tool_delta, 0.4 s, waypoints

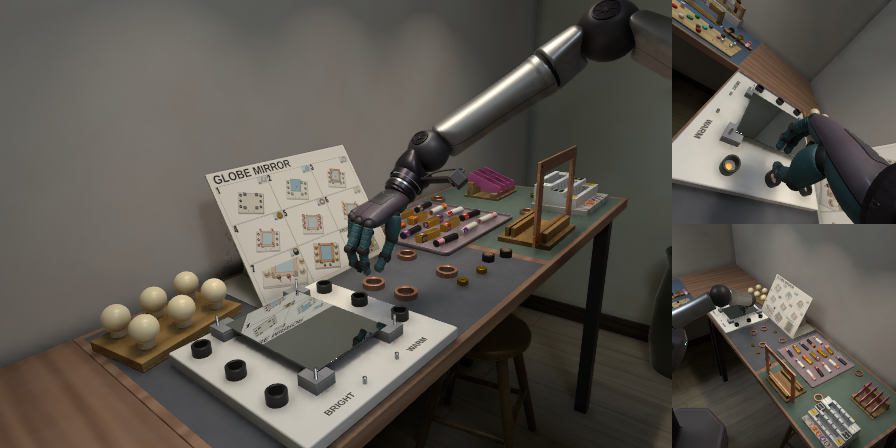R 44 328 771, -18 98 -13, -79 -22 -58, 19, tips 15 31 123, 23 63 125, 6 65 124, -10 40 65, -21 39 59. Base. Camera 436, -2 31 95, 100 6 0

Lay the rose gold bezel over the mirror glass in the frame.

R527353418507493542505t500497502i500503501m500502501r501500501l500500501 B500500500
